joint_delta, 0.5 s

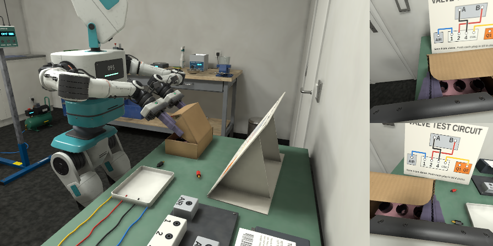R joints 94 34 -105 124 -147 83 101, 545 -111 102, 79 -1 -61, -3 -100 -2, 2. L joints 74 29 -84 121 -156 94 88, 543 80 100, 79 1 -61, 3 -100 2, 2. Torso joints 335. Base. Camera 913 -985 479, -35 87 -33, 93 37 0

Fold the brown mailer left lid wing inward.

R484507444531381506530498 L544517384530422468561498 B500500500
